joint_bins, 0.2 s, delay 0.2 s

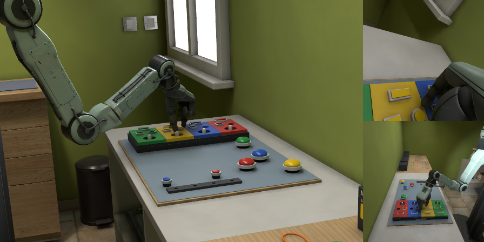R joints -36 16 107 16 -89 -23, 488 388 72, 0 0 -100, 44 90 0, 22, tips 20 28 149, 19 86 150, 8 52 87, -13 48 78. Torso joints 611. Base. Camera 678 -1611 572, -9 97 -24, 100 8 -5

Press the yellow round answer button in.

131 124 138 130 122 127 48 128 128 128 128 128 128 128 128 128 128 128 128 128 128 128 128
